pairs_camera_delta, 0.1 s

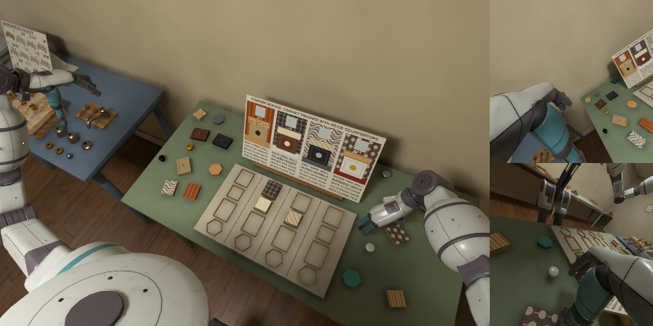R 470 226 1073, 12 51 85, -98 21 1, 72, tips 21 12 153, 34 104 155, 9 105 155. L -533 -184 975, 12 52 85, -49 77 -41, 119, tips 21 14 152, 34 -129 154, 9 -130 154. Base. Camera 1143, -13 -52 -84

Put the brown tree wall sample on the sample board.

R: position x=+47 y=+8 z=-6 rotation rx=-1.3 ry=-2.8 rz=-5.5 grip=+1 thumb thumb_x=+0 thumb_y=+0 thumb_z=+0 index index_x=+0 index_y=+0 index_z=+0 middle middle_x=+0 middle_y=+0 middle_z=+0 | L: position x=+0 y=+0 z=+0 thumb thumb_x=+0 thumb_y=+0 thumb_z=+0 index index_x=-1 index_y=+0 index_z=+0 middle middle_x=+0 middle_y=+0 middle_z=+0 | base forward=+0 left=+0 turn_left=+0.0
